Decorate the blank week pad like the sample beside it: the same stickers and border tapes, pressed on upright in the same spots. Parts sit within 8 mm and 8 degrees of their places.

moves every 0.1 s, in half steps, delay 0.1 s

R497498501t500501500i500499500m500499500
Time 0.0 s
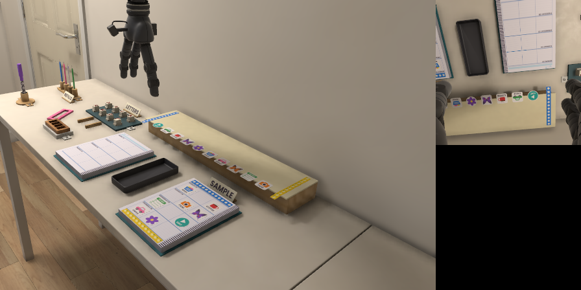C526 R453583518500600500446500584152t500408677i515590678m485590678e451462415

R494496504501498498500t500509500i500491500m500491500
R488496511502494494500t500512500i500488500m500488500
R484498516503490491500t500511499i500489499m500489499
R483498518501488490500t500508499i500490499m500490499
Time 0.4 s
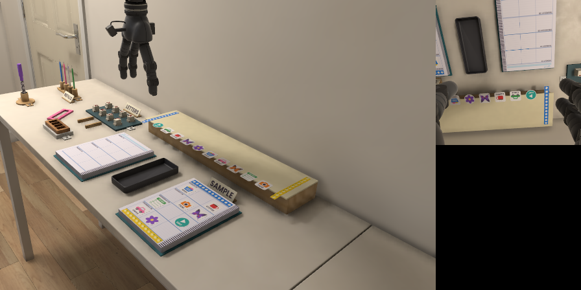C526 R451583519503600501444501583139t500418677i515580679m485580679e451461416

R483498519501488490500t500507500i500489500m500489500
R483498519503488491500t500506500i500488500m500488500
R483500519504488489500t500506500i500488500m500488500
R485500518504488489500t500507500i500488500m500488500
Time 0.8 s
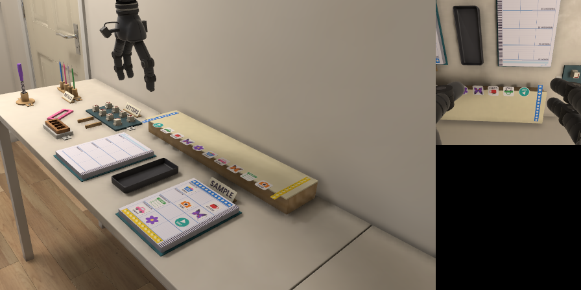C526 R449583523510599503436504577117t500427677i515566678m485566678e449460419

R483502519504486489500t500508500i500488500m500488500
R483502519504486489500t500508500i500488500m500488500
R483502518504486489500t500509500i500488500m500488500e492494518
R483504518504486489500t500509500i500488500m500488500
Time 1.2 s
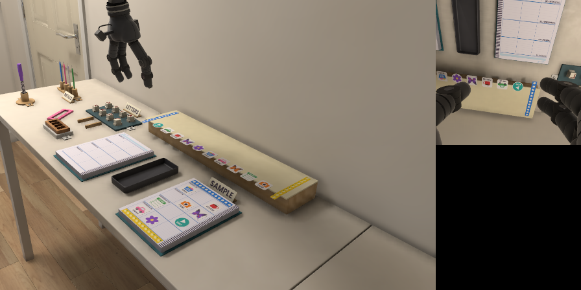C526 R446584528518598507429508570093t500436677i515552678m485552678e448459423

R483504518504486489500t500510500i500488500m500488500
R483504518504486489500t500510500i500488500m500488500
R485504518505486487500t500510500i500488500m500488500
R485506518505484487500t500512500i500488500m500488500
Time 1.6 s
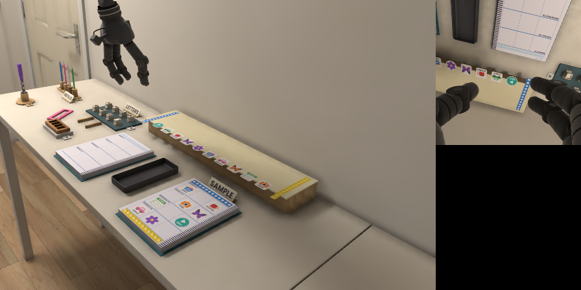C526 R443586532526596512423513562067t500448677i515538678m485538678e446457427

R485508518503484486500t500512500i500488500m500488500
R486508516503484486500t500512500i500488500m500488500
R486508516505484487500t500512500i500495500m500495500
R487510514505484485500t500512500i500495500m500495500
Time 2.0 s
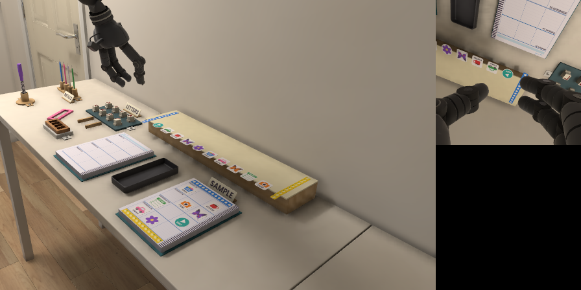C526 R441588536534592518417520552039t500462677i515524678m485524678e444457431

R487512514505482485500t500513500e495504515
R487512514505482487500t500503499i500496499m500496499e495504513
R489512515505482487500t500511496i500489497m500489497
R491514514505482485500t500503499i500498499m500498499
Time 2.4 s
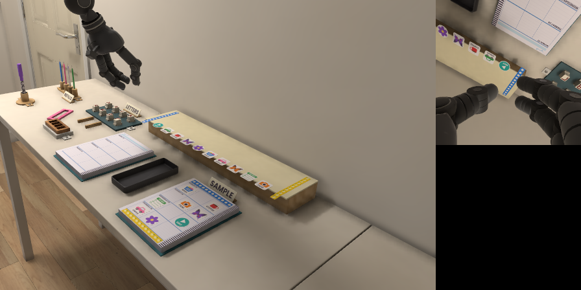C526 R439591539540588526413527542024t500474676i515520678m485520678e443457434

R492516512505482485500t500511497i500494498m500494498
R490518511505482485500t500499502i500505502m500505502
R492518510505484485500t500501500i500501500m500501500
R492518510505484485500t500496503i500505502m500505502
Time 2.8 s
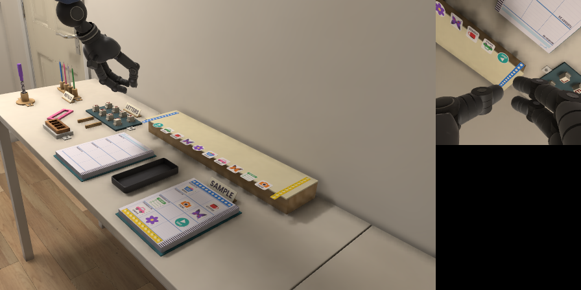C526 R438595542546582535412536531013t500481675i515517677m485517677e442459437

R492518510505482485500t500498501
R493520508505482487500i500503501m500503501e505518504
R497522508505486485500
R499526508508490484500e515546505
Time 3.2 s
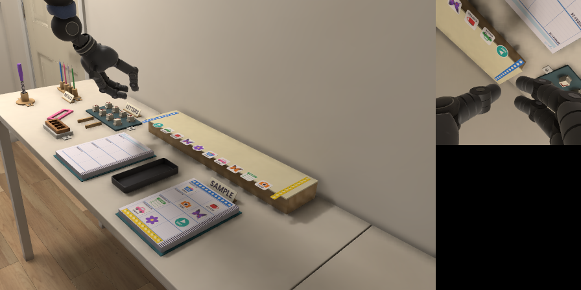C526 R438599544550575543413545521019t500478676i515520678m485520678e443462439

R501532509509496486500e527572496
R506536508510498489500e525574496
R508538509508498490500e516562503
R505534510508498490500e515558501
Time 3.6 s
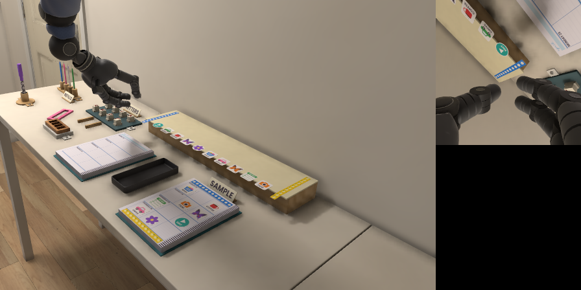C526 R439607546555567550417552521020t500478676i515520678m485520678e446474440

R505534510508498490500e522576491
R506536508508500490500e519572487
R508536507507500492500e516566491
R508532509507498492500e518564479
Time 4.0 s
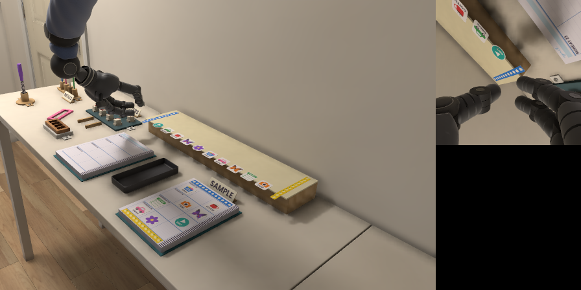C526 R441616549559561553421557523020t500478676i515520678m485520678e450488440

R504520506504498493500e516552478
Re508524490
R496498501
hold
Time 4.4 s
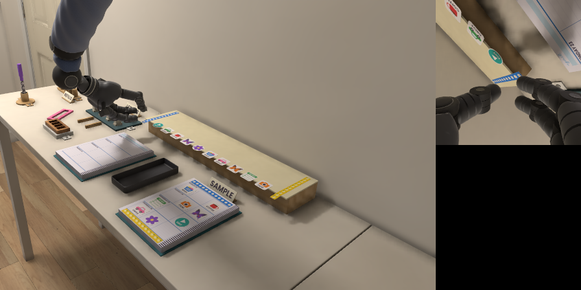C526 R443620549561557555423559524020t500478676i515520678m485520678e452498437

hold
R498498499
hold
R496496501
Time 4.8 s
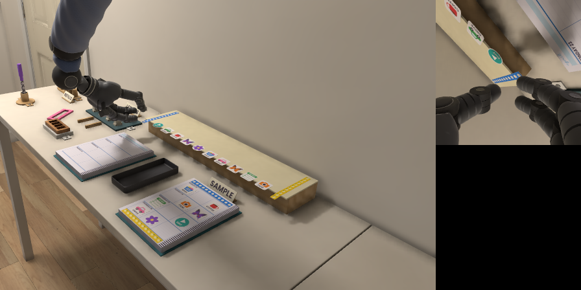C526 R443620549561557555423559524020t500478676i515520678m485520678e452498437

hold
hold
R496500501
R497510501
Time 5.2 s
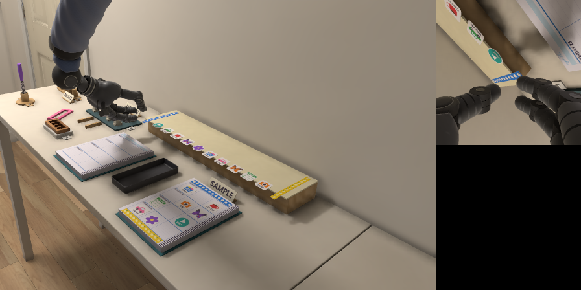C526 R443619549561557555423559524020t500478676i515520678m485520678e452498437

R501522503
R508528509
R510528514500502500500
R510522514
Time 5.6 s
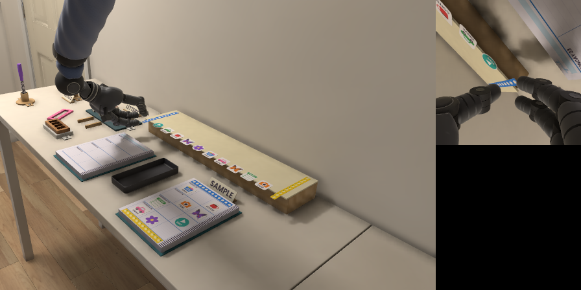C526 R444625551561557555423559524020t500478676i515520678m485520678e452501438

R513512513e503516497
R513502513e507520485
R511500512t500503500i500495500m500495500e505518487
R502500507t500504500e501512492
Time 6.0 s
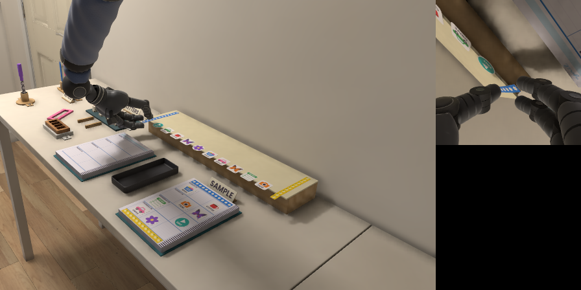C526 R448628554561557554423559524020t500478676i515520678m485520678e452505437

R494498504t500504500i500495500m500495500
R493500502t500504501i500494500m500494500
R493500502t500504500i500495500m500495500
R493500502t500505500i500494500m500494500
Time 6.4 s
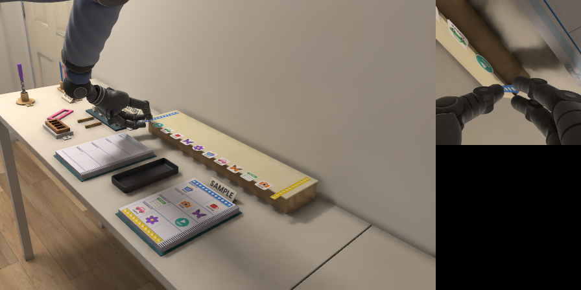C526 R447628554561557554423559524008t500483677i515514678m485514678e453507437

R493500502t500505500i500494500m500494500
R493500502t500505500
Rt500505500
R493498502t500502499i500497499m500497499
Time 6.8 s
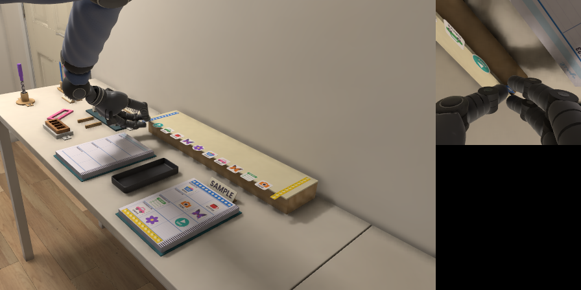C526 R446629555561557554423559524000t500489677i515508679m485508678e452508437

R493500502t500503498
R493500502t500502499
Rt500504499i500497499m500497499
Ri500497499
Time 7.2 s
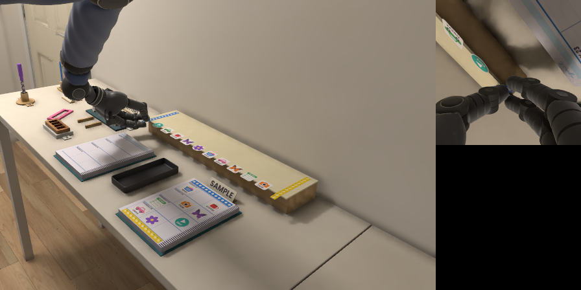C526 R446629555561557554423559524000t500489676i515506678m485506678e452508438

hold
R496496501t500504498
R499488504499500502500
R500480506496500505500
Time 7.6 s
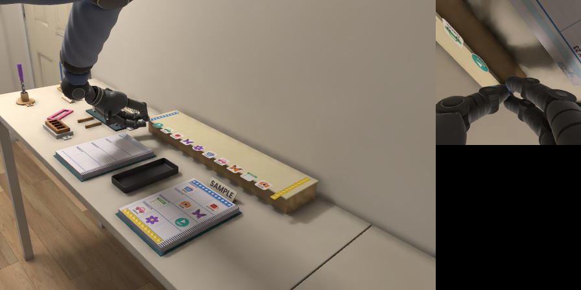C526 R446629555561557554423559524000t500490677i515505678m485504677e452508438

R504474508494500506500
R506472508493500508500
R509466511490500509500
R513460513489500513500m500499500e502468494
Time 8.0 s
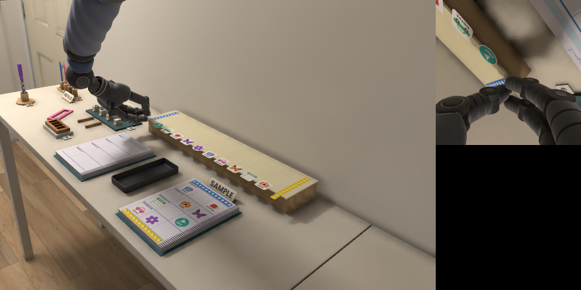C526 R447624557558563552420556522000t500491676i515504678m485504677e453506436

R517456518486500516500
R520450522482500517500
R523450525480500521500m500498499
R526444528477500524500
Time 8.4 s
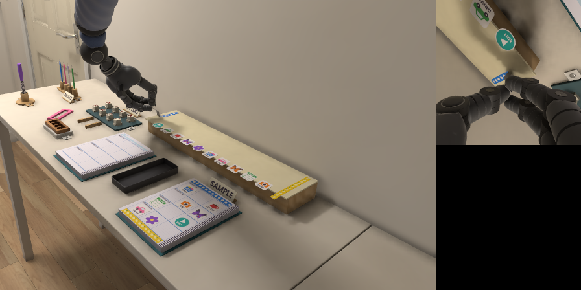C526 R452615561549575544413547516000t500491676i515505678m485505678e452498436

R529446527477500524500e486466523
R528448529477500524500e481468530
R530454531479500525500t500502500m500499500e478478541
R528462529480500523500e474490550
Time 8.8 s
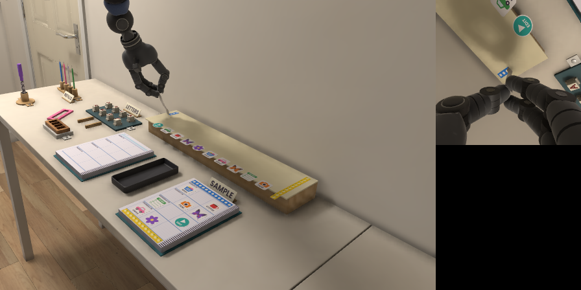C526 R458604566533589530406532509000t500491676i515505678m485504677e450490440

R528468529480500521500
R526472528481500519500
R520476522484500516500m500498499
R514476515487500513500t500502499
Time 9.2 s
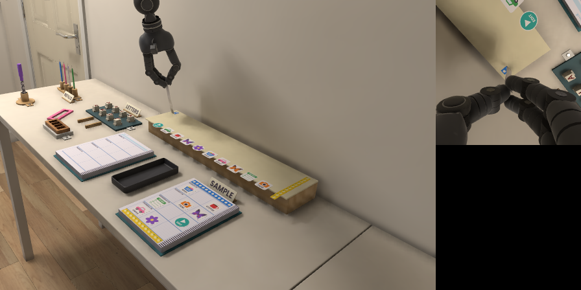C526 R465598572518597516402517505000t500491676i515505678m485505678e443487452

R508478507491500508500
R503480503492500506500
R499482504494500504500
R499482504494502504500
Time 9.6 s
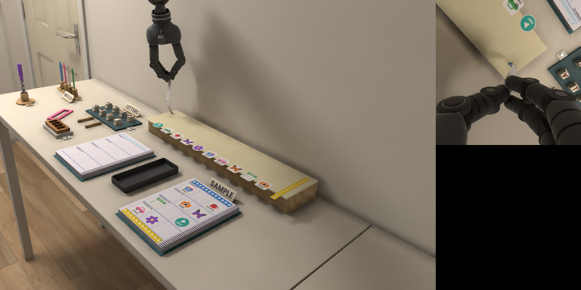C526 R467594574511599510401510504000t500491676i515505678m485505678e438486460

R497480501494500504500e477494530
R496478501494500504500e476486528
R496476499494500504500e476486526
R496474499497500503500e479484525
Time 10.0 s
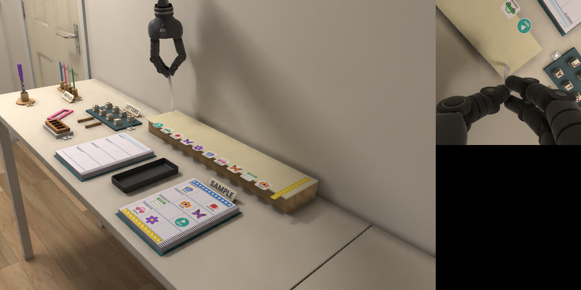C526 R467590574507600506400507504000t500491676i515505678m485505678e434483464

R494484500497500501500
hold
hold
hold
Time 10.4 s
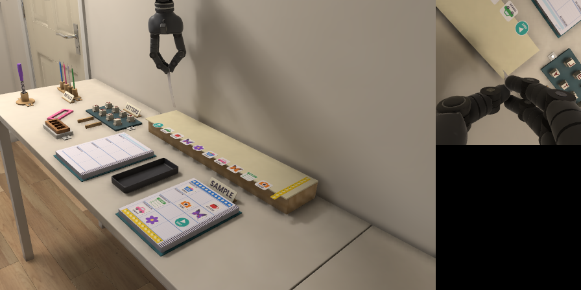C526 R466587574506600505400506504000t500491676i515505678m485505678e432480466

R501496485500504500500
R505496468500508500500
R510496453500514500500e521484463
R512498441499518502500e524480455
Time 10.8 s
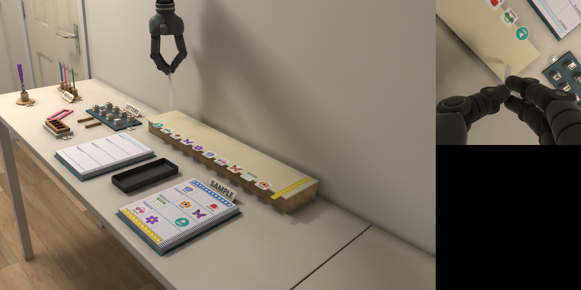C526 R467587569506600504401506508000t500491676i515505678m485505678e435479462

R514496429499522502500e535492440
R515498419499526502500e541500429
R516498410499532502500e542504426
R515500408499534502500e539502422
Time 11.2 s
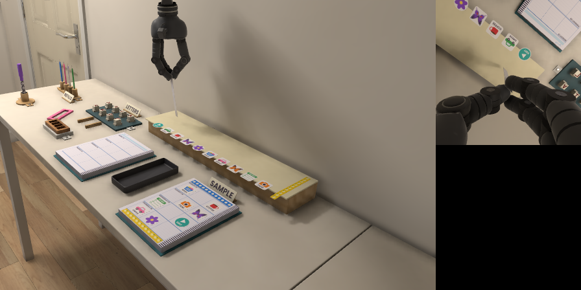C526 R471587552506600504404505527000t500491676i515505678m485505678e443475448

R513500413499536502500e528488429
R508500420499536502500e521484438
R504500427499536502500e520494441
R504500432499536502500e521508446
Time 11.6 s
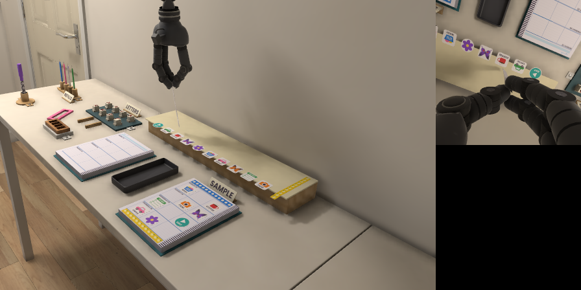C526 R474588533506600503415504552000t500491676i515505678m485505678e450472430

R504502440499536502500
R500504445499536502500i500498499e511498461
R498504451499536502500t500503499i500497499m500498499e505488472
R496502456497536501500m500497499e505494472
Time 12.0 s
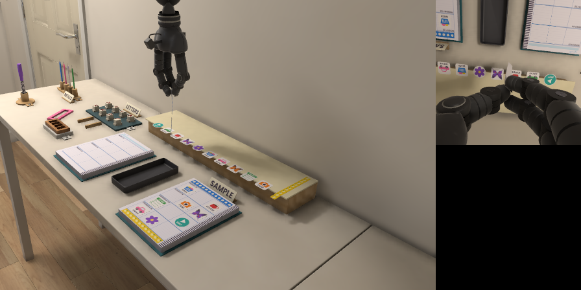C526 R475589520506600501432503574000t500491676i515505678m485505678e454471417

R492506461499536502500
R492506468499536502500i500498499m500498499
R493508470499536502500t500502499
R491508476499536502500t500503499
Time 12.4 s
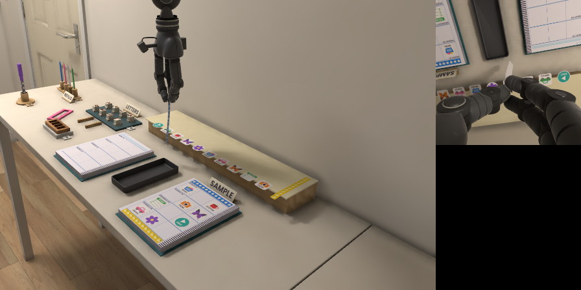C526 R474591511505600500456502590000t500491676i515505678m485504678e456472410

R490510480499536502500e504506489
R489510483500536500500i500497499e497490501
R487508487500536500500e499498502
R487510489499536502500m500497499e503510497
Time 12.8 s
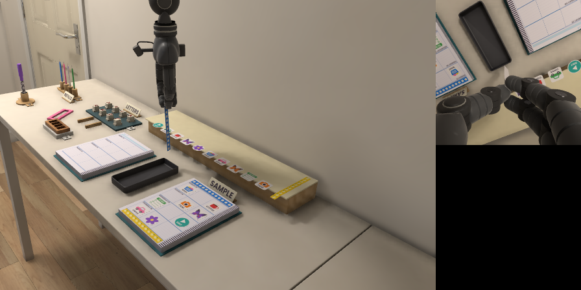C526 R473594507504600499482502598000t500491676i515505678m485505678e456472407

R489514490499534502500e505518498
R489516494500530500500e506524500
R489524501497520497500
R487534508493510496500i500498500m500498500
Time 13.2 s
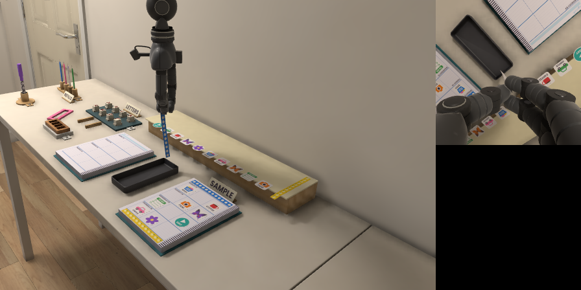C526 R471598505503600498507502600000t500491676i515505678m485504678e457474406

R479540518494502494500
R474538527492500491500i500498499m500498499
R468522533492500493500
R459506539494500494500e477486566
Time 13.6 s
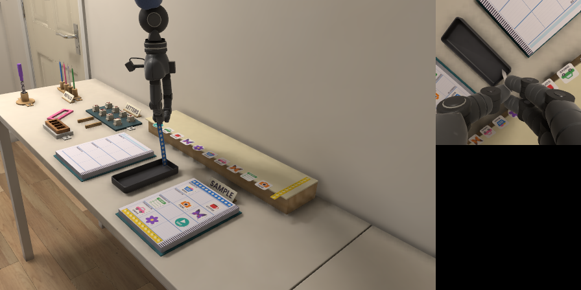C526 R467606510508599492509508599000t500491677i515505678m485504678e456479415

R456498542496500494500e469468572
R458492543495500496500e471478566
R459492541497500497500
R461494540497500497500
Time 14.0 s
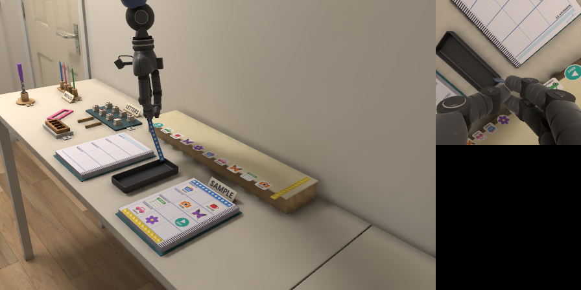C526 R458606519511599488510511599000t500491677i515505678m485504678e451474430

R467496535497500497500
R471498528
R475498523499500497500
R478496520
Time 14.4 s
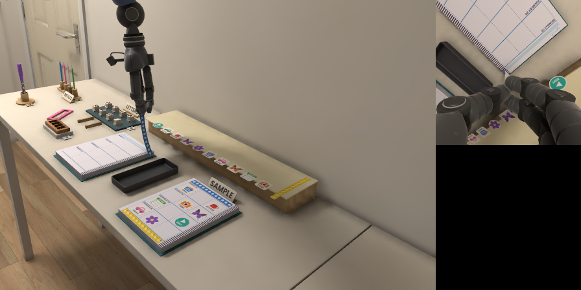C526 R452606526513598486510513599000t500491677i515505678m485504678e447475439

R479496518498498499500
R482498517e486500529
R481502519499500497500e487502527
R479502518
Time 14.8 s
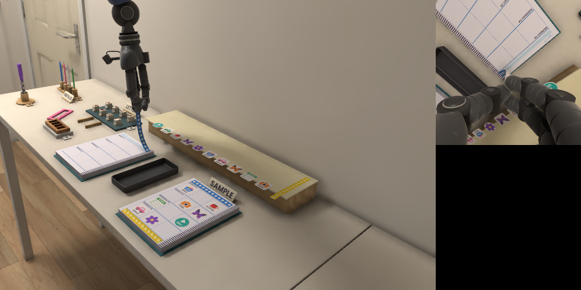C526 R448606530514598485510514599000t500491677i515505678m485504678e444475445

R482508515500500500500
R484514516
R483520518
R481526519
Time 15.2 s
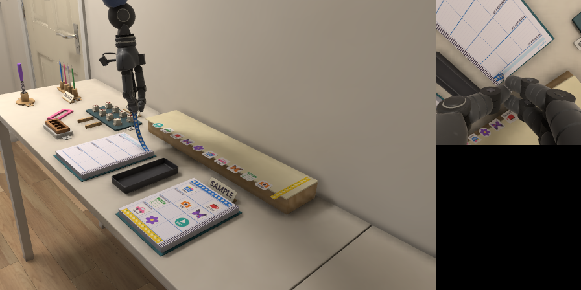C526 R445609533514598485510514599000t500491677i515505678m485504678e442477449

R478534520
R476540519502500501500
R478542522504500501500
R478544520503500503500e496536518
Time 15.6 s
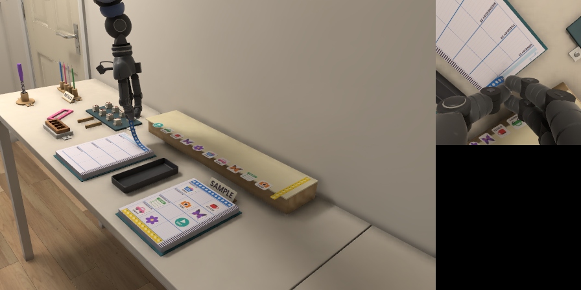C526 R441617538514598486510513599000t500491677i515505678m485504678e441483454

R478542520505500504500e496536518
R478536522505500504500e498534512
R482528517505500504500
R485520514
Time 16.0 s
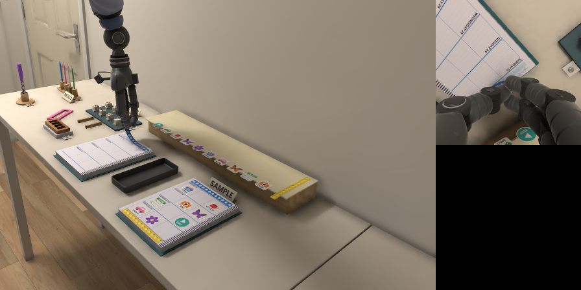C526 R436627542510599488509511599000t500491677i515505678m485504678e440490458

R489508507504500501500
R495500502502500501500
R498496499
hold
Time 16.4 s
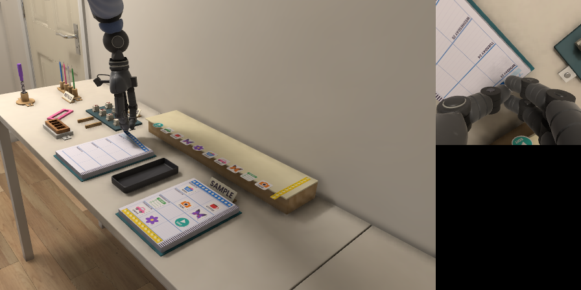C526 R435629544510599490509509599000t500492676i515505678m485504678e440492458

hold
hold
hold
hold
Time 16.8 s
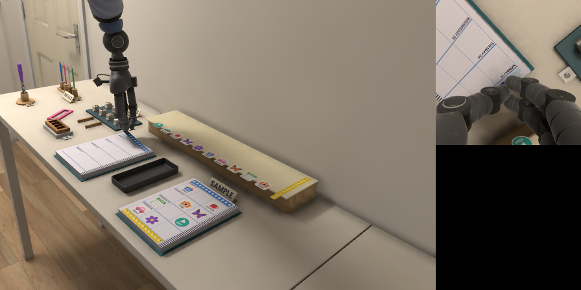C526 R435629544510599490509509599000t500492676i515505678m485504678e440492458

hold
R499502504503500503500t500506497i500496498m500495498
R501508504504498506500i500495498
R499510502508488509500t500502499i500499499m500498499
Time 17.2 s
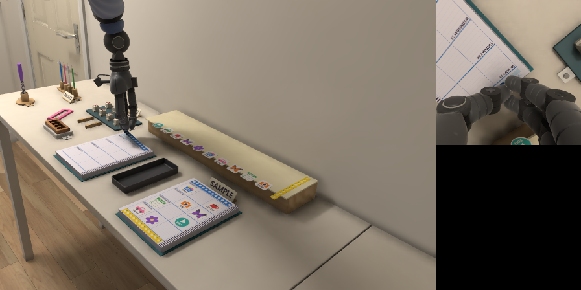C526 R435630544508599491509508599000t500492676i515504678m485504678e441493457

R496510499509476510500t500499500i500501500m500501500
R497512497509470510500t500497500i500503500m500503500
R496512499509470510500t500496500i500504500m500504500e514508477
R497508501509476510500t500495500i500505500m500505500
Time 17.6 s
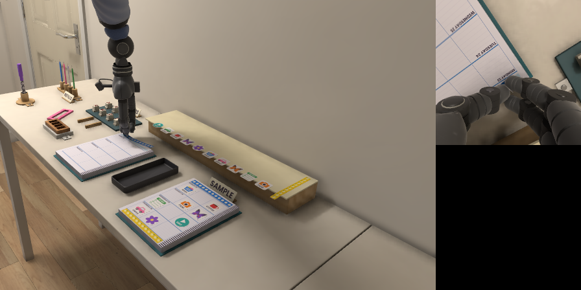C526 R435633544502600498490502600000t500490676i515506678m485506678e445495451

R497506503512482508500t500488500i500515500m500513500
R499506504512484508500t500484500i500523500m500518500
R499504504510484508500i500526500
R496502505507480504500i500522500
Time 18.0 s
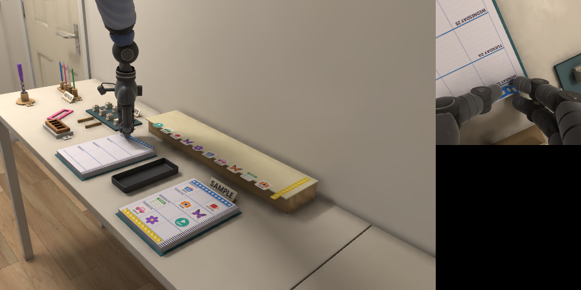C526 R435635545495600506476493597021t500477676i515521677m485520678e448496445

R492502506504478501500t500495501i500516500
R490502505503480499500t500496501i500508500
R492502506503482499500t500497502i500502501
R492502506503484499500i500497501
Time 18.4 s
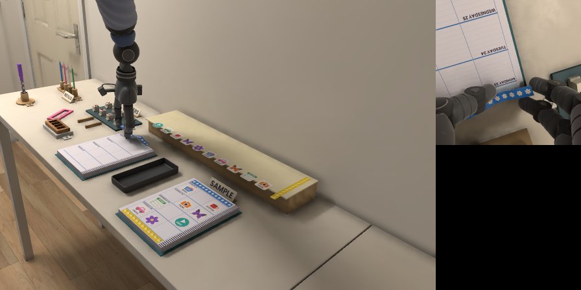C526 R434635546493599507461490592038t500471676i515538677m485526678e448496444

R492502506503486499500i500494501e494498511
R492504506500490500500i500493501
R492502506502492501500t500502500i500492500
R492502504502494501500i500492500
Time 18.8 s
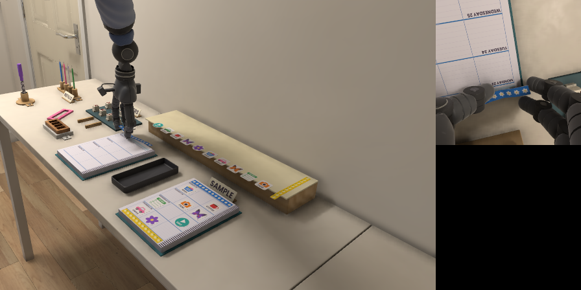C526 R433634547493600507453491588038t500469677i515533678m485526678e447494447

Rt500504499i500493500
Ri500495500
Rt500504499i500499500m500499500
R496500501t500508498i500497499m500495499
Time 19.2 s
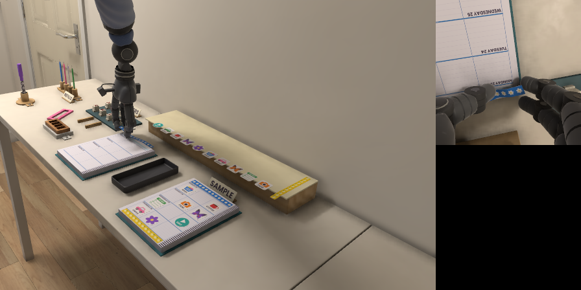C526 R433634547493600507451491587032t500471677i515525678m485526678e447493447

R496490501t500516494i500490496m500488496
R497480501t500524490i500483493m500481493
R497482501t500521491i500484494
Rt500506498i500495499m500495499
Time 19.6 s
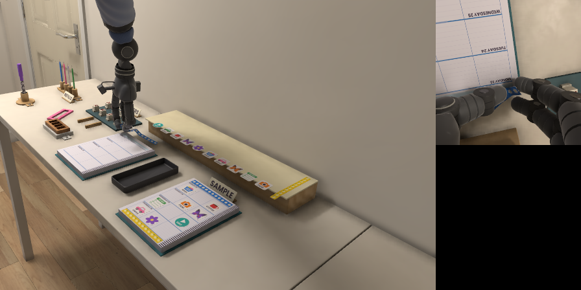C526 R433632547493599508451490587000t500491669i515514673m485511673e447492446

Rt500499503i500499502m500499502
Rt500501501i500498501m500498501
R500496500t500500502i500499501m500499501
R503496499m500499501
